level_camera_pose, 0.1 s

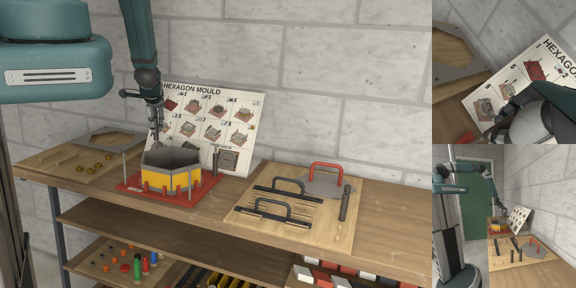R -199 411 1233, 0 100 0, 14 0 99, 8, tips 19 35 124, 21 59 125, 4 57 125. Base. Camera 553, 1 35 94, 100 -3 0
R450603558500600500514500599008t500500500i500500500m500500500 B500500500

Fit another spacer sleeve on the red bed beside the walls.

R450612558499600500514500599000t498510497i500493497m500498499
